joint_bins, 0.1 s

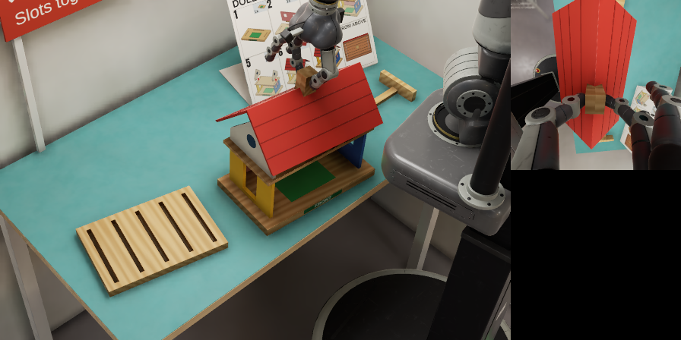R joints -27 -8 -13 135 -14 56 14, 397 89 331, 7 6 -100, 96 -26 6, 25, tips 0 -27 175, 30 95 176, 0 21 177, -30 95 176. Torso joints 817. Camera -325 1272 1443, 41 -57 -72, -79 -61 3

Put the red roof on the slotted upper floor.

128 130 129 129 126 126 132 18 128 128 128 128 128 128 128 128 128 128 128 128 128
